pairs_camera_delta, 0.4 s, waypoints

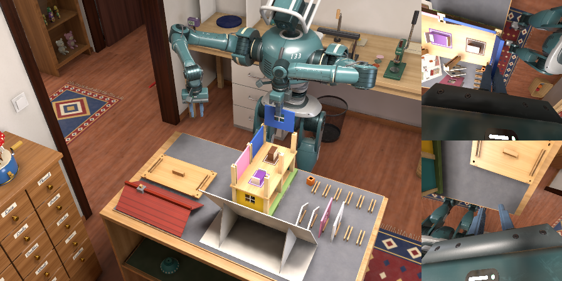R -60 -118 1892, 7 76 65, -100 5 4, 30. L 282 -115 1774, 7 76 65, 49 -59 64, 5. Base. Camera 1419, -6 -76 -65

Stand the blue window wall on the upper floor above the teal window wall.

R: position x=+0 y=+0 z=+0 | L: position x=+0 y=+6 z=+5 grip=-5 | base forward=+0 left=+0 turn_left=+0.0
